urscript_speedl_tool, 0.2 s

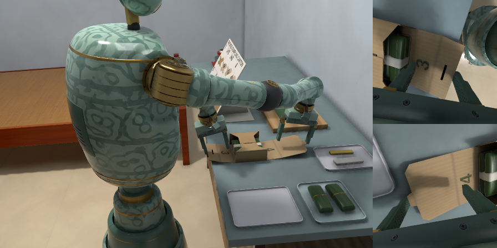R 363 730 1249, -21 98 0, -98 -21 -6, 104. L 71 744 1231, 20 98 1, -98 20 -6, 73. Base. Camera 1575, -3 46 89, 100 6 0

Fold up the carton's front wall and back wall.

speedl(in_tool([0.001, 0.055, -0.115, -0.04, 0.01, -0.04]), a=5) # right
rq_move(14) # right
speedl(in_tool([0.003, -0.027, -0.068, 0.05, -0.03, 0.01]), a=5) # left
rq_move(88) # left
set_base([0.000, 0.000, 0.00])
